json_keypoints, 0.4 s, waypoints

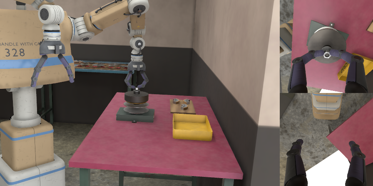R 282 8 280, 0 0 -100, 0 100 0, 126, tips 0 -74 146, 0 74 147. L 122 536 155, -1 0 -100, 40 92 0, 13, tips 0 16 130, 0 -13 131. Base. Camera 1329 -483 513, -73 64 -23, 65 76 3
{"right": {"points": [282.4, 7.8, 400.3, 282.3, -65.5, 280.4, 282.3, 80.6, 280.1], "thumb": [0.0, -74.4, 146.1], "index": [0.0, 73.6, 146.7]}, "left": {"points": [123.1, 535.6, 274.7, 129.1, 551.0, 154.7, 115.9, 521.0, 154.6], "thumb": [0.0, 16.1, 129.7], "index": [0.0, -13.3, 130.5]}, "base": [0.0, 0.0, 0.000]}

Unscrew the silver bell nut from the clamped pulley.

{"right": {"points": [282.0, 6.2, 400.4, 281.9, -66.9, 280.4, 281.9, 79.2, 280.3]}, "left": {"points": [128.4, 533.2, 275.3, 123.6, 541.8, 155.2, 133.4, 523.8, 155.3], "thumb": [0.0, 2.7, 122.7], "index": [0.0, 8.6, 118.1]}, "base": [0.1, 0.0, -0.001]}
